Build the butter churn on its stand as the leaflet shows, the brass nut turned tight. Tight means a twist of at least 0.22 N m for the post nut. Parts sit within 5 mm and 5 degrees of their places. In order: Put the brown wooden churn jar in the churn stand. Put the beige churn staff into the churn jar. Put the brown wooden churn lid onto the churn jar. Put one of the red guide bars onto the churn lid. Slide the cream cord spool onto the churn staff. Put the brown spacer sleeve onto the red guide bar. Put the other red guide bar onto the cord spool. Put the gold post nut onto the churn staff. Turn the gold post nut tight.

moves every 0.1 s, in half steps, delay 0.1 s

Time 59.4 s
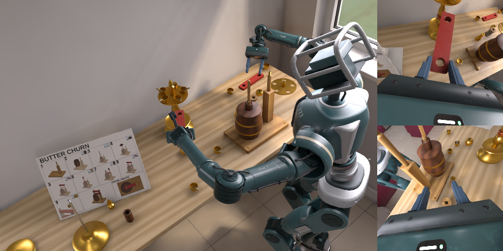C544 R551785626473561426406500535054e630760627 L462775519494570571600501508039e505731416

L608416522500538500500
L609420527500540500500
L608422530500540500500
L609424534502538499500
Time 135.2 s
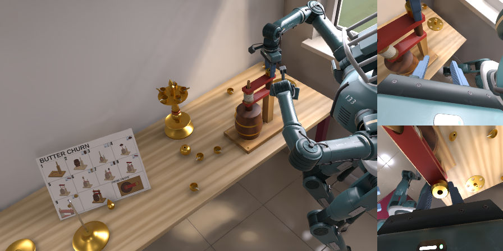C544 R566762592501600500482500598039e620717642 L577760552524570568594502465052e567730440

R496500501502616502500
R496500501502618502500
R498502500502618502500e506482492
R498502500502618502500
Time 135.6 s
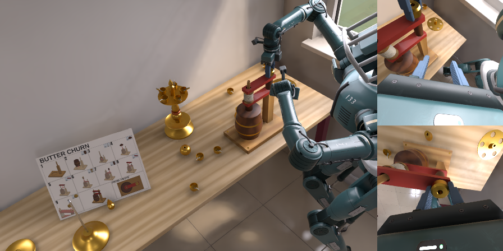C544 R565762592501600500561500579039e621714641 L577760552524570568594502465052e567729440

R498502500502618500500e508476490
R498502500500618500500
R498502502500618500500
R498502502500610500500e510478488
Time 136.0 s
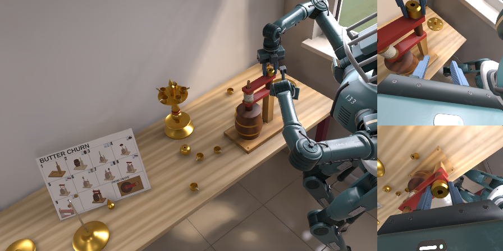C544 R565762592501600500598499518039e623710639 L577760552524570568594502465052e567729440

R498502502500600500500
R498502502500574500500
R498502502502538500500
hold
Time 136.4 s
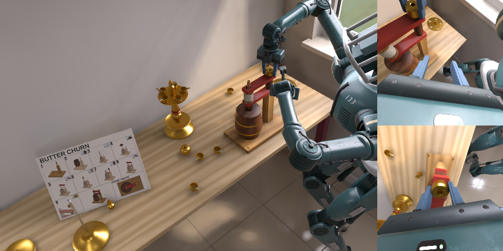C544 R565762592501600500584499446039e625706637 L577760552524570568594502465052e567730440

hold
R500500500500500500500
hold
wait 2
R500500500500498500511
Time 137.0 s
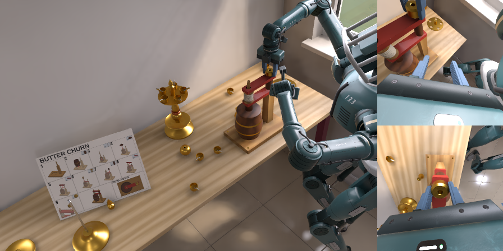C544 R565762592501600500578499438039e625705636 L577760552524570568594502465052e567730440

hold
hold
hold
R500500500500498500500
R498500500500472500500
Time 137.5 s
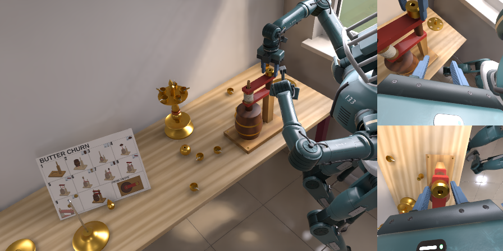C544 R565762592501600500579499438050e625705637 L577760552524570568594502465052e567730440

R498500502500438500500
R500502502500408500500
R500502500500392500500
R500500500500384500500e494518508
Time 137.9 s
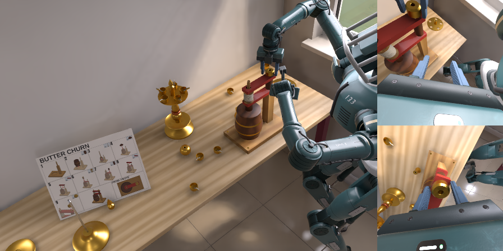C544 R565762592501600500596499472050e624708638 L577760552524570568594502465052e567730440

R500500500500382500500
R500500500500382500500
R500500500500384498500
R500500500500384500500e493514506
